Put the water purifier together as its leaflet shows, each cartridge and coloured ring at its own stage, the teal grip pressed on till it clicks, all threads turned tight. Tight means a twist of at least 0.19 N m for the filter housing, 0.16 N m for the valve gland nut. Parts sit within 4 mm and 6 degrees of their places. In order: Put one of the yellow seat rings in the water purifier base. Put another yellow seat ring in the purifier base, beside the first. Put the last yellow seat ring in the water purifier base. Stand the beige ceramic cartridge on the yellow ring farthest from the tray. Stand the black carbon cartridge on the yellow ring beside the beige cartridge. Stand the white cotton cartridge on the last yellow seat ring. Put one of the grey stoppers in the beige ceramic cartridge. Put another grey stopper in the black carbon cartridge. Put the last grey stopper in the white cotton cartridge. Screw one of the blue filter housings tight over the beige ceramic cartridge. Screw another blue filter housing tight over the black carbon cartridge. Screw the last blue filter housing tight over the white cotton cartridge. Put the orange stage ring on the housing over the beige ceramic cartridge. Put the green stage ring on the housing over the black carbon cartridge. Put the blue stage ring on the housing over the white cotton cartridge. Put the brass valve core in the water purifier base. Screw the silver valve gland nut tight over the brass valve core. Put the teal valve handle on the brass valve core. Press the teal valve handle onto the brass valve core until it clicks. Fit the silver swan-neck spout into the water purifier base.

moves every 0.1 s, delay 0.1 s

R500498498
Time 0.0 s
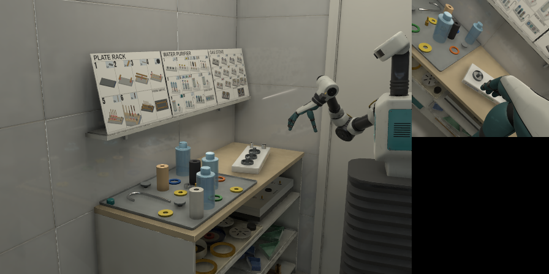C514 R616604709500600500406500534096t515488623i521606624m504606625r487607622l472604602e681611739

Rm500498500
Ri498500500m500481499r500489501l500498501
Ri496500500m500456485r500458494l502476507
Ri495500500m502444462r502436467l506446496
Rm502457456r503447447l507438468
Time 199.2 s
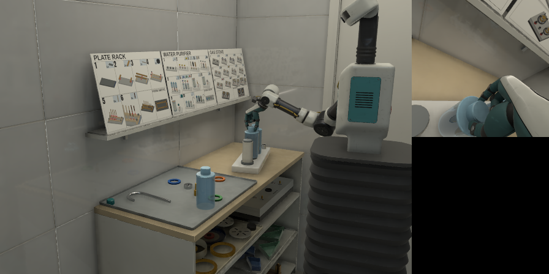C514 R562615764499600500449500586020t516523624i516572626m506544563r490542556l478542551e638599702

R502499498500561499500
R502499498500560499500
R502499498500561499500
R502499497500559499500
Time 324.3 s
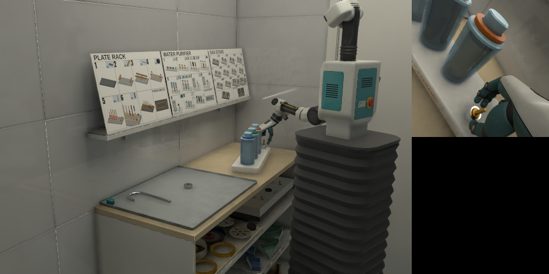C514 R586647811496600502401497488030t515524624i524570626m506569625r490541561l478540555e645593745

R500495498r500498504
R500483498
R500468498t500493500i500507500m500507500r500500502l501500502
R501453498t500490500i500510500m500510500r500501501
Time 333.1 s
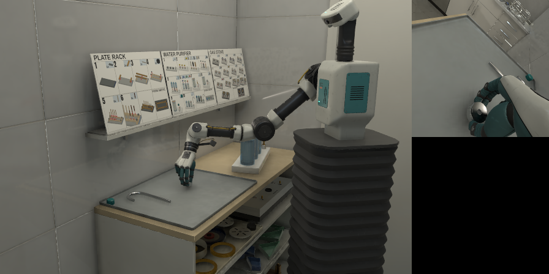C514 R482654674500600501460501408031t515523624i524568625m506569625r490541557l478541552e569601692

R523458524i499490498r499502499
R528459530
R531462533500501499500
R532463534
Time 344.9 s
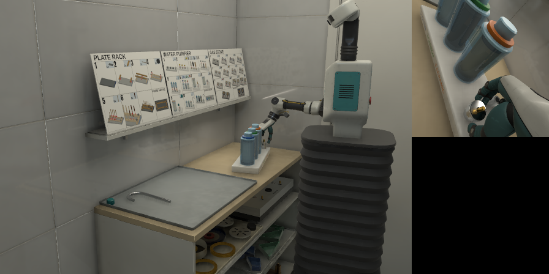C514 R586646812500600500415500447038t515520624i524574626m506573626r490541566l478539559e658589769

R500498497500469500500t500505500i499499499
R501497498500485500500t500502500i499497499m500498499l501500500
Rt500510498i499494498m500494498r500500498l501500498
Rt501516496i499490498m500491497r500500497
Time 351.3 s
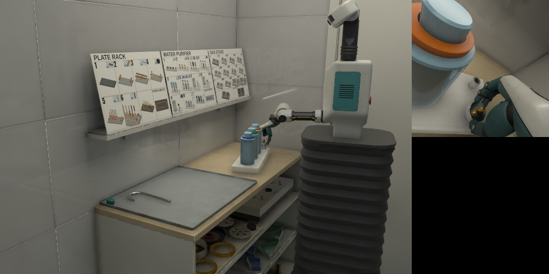C514 R587646812499600500433500574031t516525624i524571625m506570625r490542556l478542551e676599757

R499499500500561499500t501511497i499494498r500501500
R499499500501557499500t500510498i499495499m500497499
R499499500501549499500t500509498
R500499500500535499500t500505499i499498500m500499500
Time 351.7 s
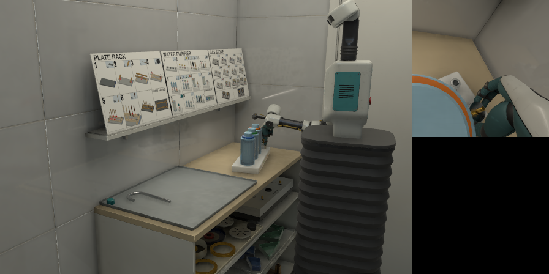C514 R586647812499600500503500600031t515523624i524570625m506569625r490543556l478542551e655612744

R501499500500519499500t501501500i500501500m500500501r500499500
R501498499500499499500t501499500i500503500m500502500
R501499499500479499500t502497500i500505500m500504500
R501498499500462499500i500504500
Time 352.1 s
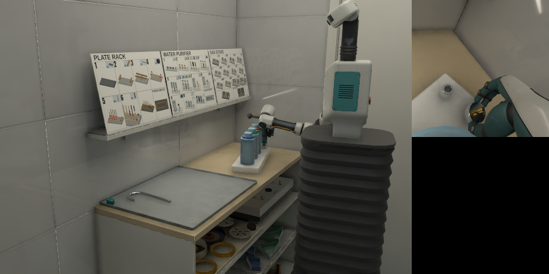C514 R586647812499600500507500600036t516521625i524573625m506572625r490542556l478542551e653612744

R501498499500449500500i500502500
R501498498500442500500t500499500r500500502l500499501
R500498498500439500500t499499500m500501500l501498503
R499497498500444501500t499500500r500498506l501497504
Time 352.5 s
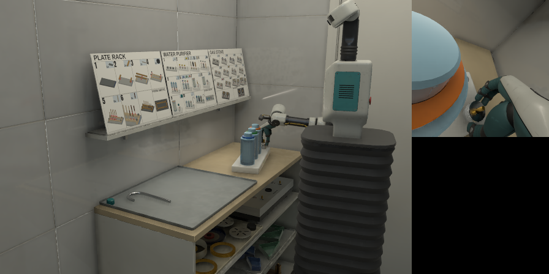C514 R587647812501600500438501578040t516519625i524575625m506574625r490542558l478541552e674601755

R499497499500453501500t499500500r500499504l501499505
R499497499500459501500l500499504
R499498500500461501500r500500502l500500503
R500498500500462501500r500500502
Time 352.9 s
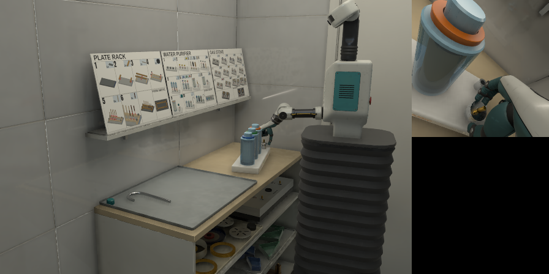C514 R587647812501600500404500529041t516519625i524575625m506574625r490541562l479539557e679588765

R500498500500463500500l500500502
R500497500500462500500r500500502
R499497499499459500500r500500502
R499498499499457500500
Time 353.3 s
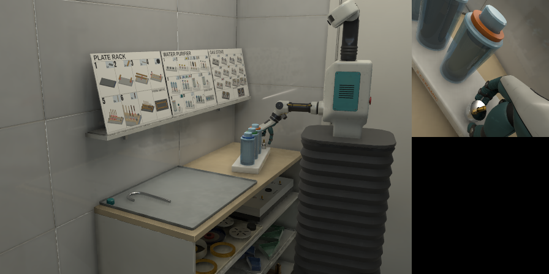C514 R587647812500600501403501478041t516519625i524575625m506575625r490541565l478539559e670587769

R499498499500456500500t499501500r500499501
R499498499500458500500t500507499i499497500m500497499
R500497498500466500500t500514497i499494499m500494498r500500498l501501498
R500498497500481500500t500504500i500495500m500495500r500500501l501500500
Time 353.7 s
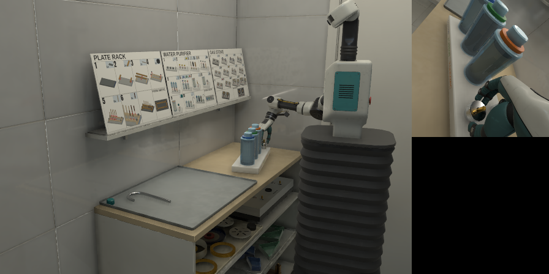C514 R586647812499600500429499429033t515524624i523573625m506572624r490540565l479539559e648589768

Ri501500500m500501500r500500501
Rt500507499i500497500m500499500r499500500l500499500
Rt501516496i499494499m500496499r500500497l500500497
Rt502519495i499492498m500492498
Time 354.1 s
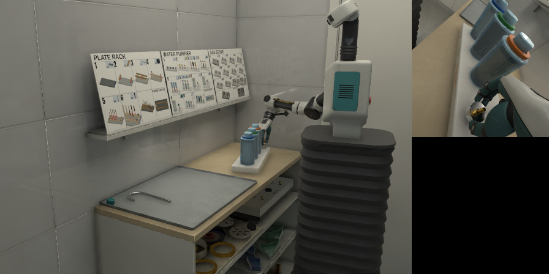C514 R586647812499600500433499426031t515525624i524571625m506571625r490540565l479539558e646589768

R500498498t503519495i499490498m500490498r500500497
R500498498500507499500m500490497r500500497l501501498
R500498499500521499500l501501498
R501499499501534500500m500492498r500500497l501501498
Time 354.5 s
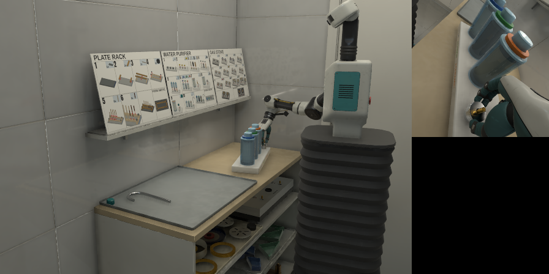C514 R586647812500600500425500434029t515526624i524570625m506569625r490540561l479540555e650589768

R502499498501541500500t502517495i498492498m500494498r500500497l500500498
R502499498500543501500t501514496i498493498l500500498
R501499499500543501500t502513497m500495499r500501498l500500498
R500499499500540500500i499493499l500501498
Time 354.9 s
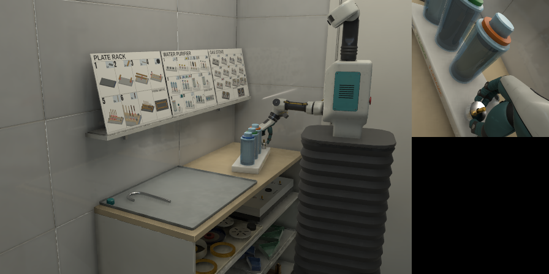C514 R587647812500600500401500485030t515526624i524571625m506570625r490540558l479540553e672587768

R500499498500538500500t502516496i499491498m500492498r500501499
R500499498500538500500r499501499
R500499499500538501500l500501499
R499499499501539500500t502514497i498492499m500493498r499501499
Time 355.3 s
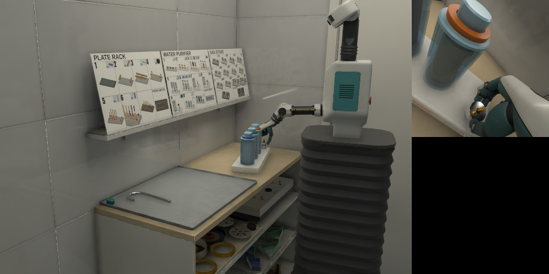C514 R587647812500600499407500536029t515526624i524571625m506570625r490541557l478541551e679589765

R499499499501543500500t502513497i499493499m500494498r500501499
R500499499500550499500t502512497r500502499
R500499500500557499500t502511498i499494499m500495499
R500499500500561499500t501509498i499495499m500496499
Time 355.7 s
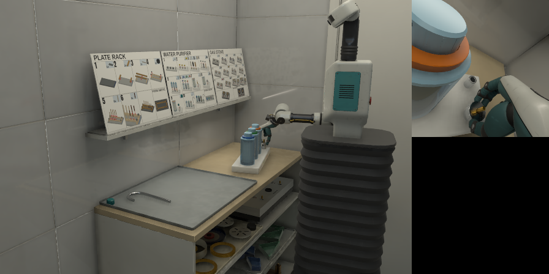C514 R587647812499600499448500586030t516525624i524571625m506570625r490543556l478542551e672604754

R500499500500557499500t500508498m500498499
R500499499500549499500t500507498i499497499
R500499499500537498500t500504499i499498500m500499500
R500499499500520498500t500501500i500501500m500500501
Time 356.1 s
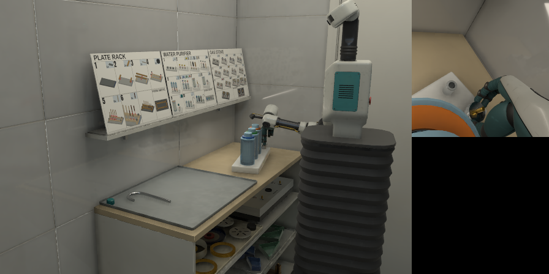C514 R586647812499600500513500599031t516524624i524570625m506570625r490543556l478542550e651613743

R501499499500500499500t501499500i500502500m500502500
R501499499500480500500t501497500i500504500m500504500
R501499499500464500500t501497500i500504500m500504500
R501498499500450500500m500502500
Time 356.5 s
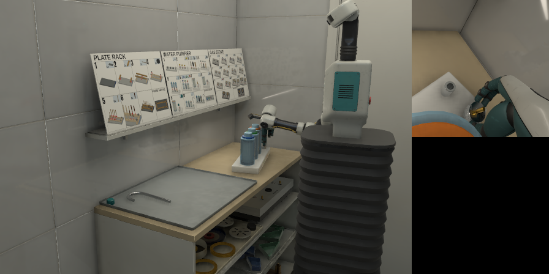C514 R586647812500600500495500600038t517521624i524574625m506573625r490543556l478542550e657612745

R500498498500442500500i500501500
R500497498500439501500t500499500r500499502l500499501
R499497498500443501500t499499500m500501500r500500504l501498505
R499497498500452501500r500499504l500499504
